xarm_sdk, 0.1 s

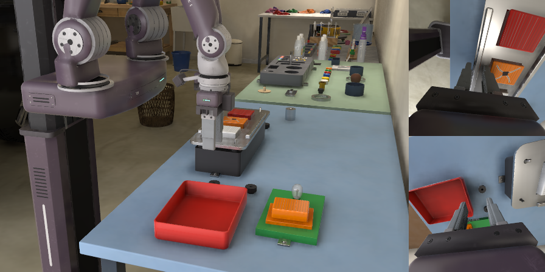R 369 -178 132, -1 1 -100, 5 100 1, 44. L 295 95 110, -1 1 -100, 100 -4 -1, 27. Base. Camera 621 -1135 491, -26 91 -33, 96 27 0
right.set_servo_cartesian([369.4, -177.9, 132.0, 179.7, -0.4, 177.4])
right.set_gripper_position(400)
left.set_servo_cartesian([294.7, 95.2, 109.6, -179.7, -0.5, 87.7])
left.set_gripper_position(240)
base.move(0.0, 0.0, 0.0)

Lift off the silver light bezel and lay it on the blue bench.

right.set_servo_cartesian([368.9, -177.5, 132.2, 179.7, -0.4, 177.4])
left.set_servo_cartesian([293.8, 94.5, 100.9, -179.8, -0.2, 87.3])
